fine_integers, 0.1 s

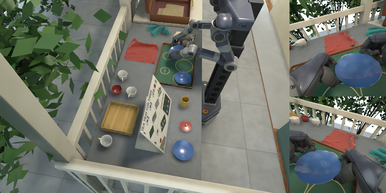R 327 -41 68, 1 43 -90, 100 -1 0, 19, tips 14 25 124, 15 73 125, 7 43 73, -10 40 65, -21 39 58. L 327 73 66, 0 -42 -91, -100 0 0, 16, tips 14 -26 124, 15 -71 125, 6 -43 73, -10 -41 64, -22 -39 58. Base. Camera 371 1348 1270, 10 -56 -82, -99 -17 0
32672,-4116,6757,-19887,-19695,-4463,1871,1383,2457,12427,1489,7312,12494,657,4343,7298,-956,4005,6512,-2129,3939,5806,32722,7302,6550,19834,-19758,4403,1620,1376,-2582,12432,1477,-7073,12532,646,-4332,7255,-978,-4069,6439,-2153,-3936,5807,0,0,0

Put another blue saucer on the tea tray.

29693,-6290,6486,-20103,-19494,-4491,1717,1560,2515,12378,1552,7151,12485,655,4353,7230,-961,4006,6480,-2063,3945,5733,30047,4826,6380,19509,-20033,4318,1522,1514,-2701,12414,1536,-6924,12517,641,-4347,7283,-983,-4076,6395,-2121,-3938,5790,-18,6,1
